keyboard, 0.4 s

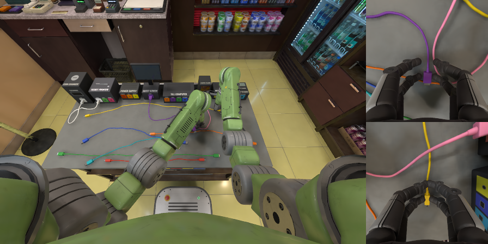R 217 656 498, 1 100 0, 23 0 97, 0, tips 18 -3 146, 18 6 147, -18 11 146, -18 -11 146. L 54 653 384, -5 99 14, 94 0 33, 23, tips 18 19 146, 18 -19 146, -18 -19 146, -18 19 146. Base. Head 0 58. Camera 671, 0 85 53, 100 0 0

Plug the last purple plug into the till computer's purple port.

R> thumb 0 0 1 L> f1 k6 l2 x8 thumb 0 -4 0 index 0 4 0 middle 0 7 -1 ring 0 -5 0
